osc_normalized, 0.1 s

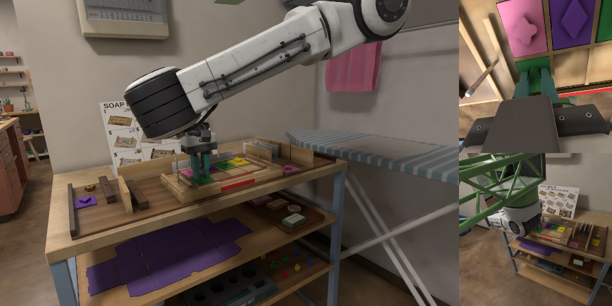R 696 194 897, 0 0 -100, 11 -99 0, 21. Base. Camera -27 427 1162, 88 -40 -26, -43 -90 -5

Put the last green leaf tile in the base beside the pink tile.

[0.000, 0.000, 0.000, 0.000, 0.000, 0.000, 0.30, 0.000, 0.000, 0.000]
